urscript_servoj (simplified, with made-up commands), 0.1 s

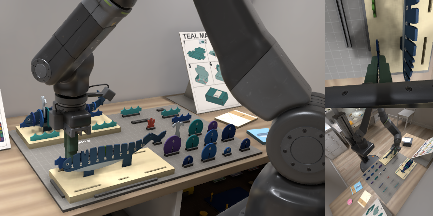R joints -24 47 91 0 41 123, 528 140 57, 0 0 -100, -99 16 0, 2. Torso joints 476. Base. Camera -161 562 487, 65 -67 -35, -69 -72 9
servoj([-0.4210, 0.8278, 1.5902, 0.0063, 0.7243, 2.1430])
rq_move(250)
set_torso([0.476])
set_base([0.000, 0.000, 0.0000])

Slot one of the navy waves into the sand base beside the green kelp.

servoj([-0.4208, 0.8367, 1.5907, 0.0064, 0.7153, 2.1425])
rq_move(255)
set_base([0.000, 0.000, -0.0001])
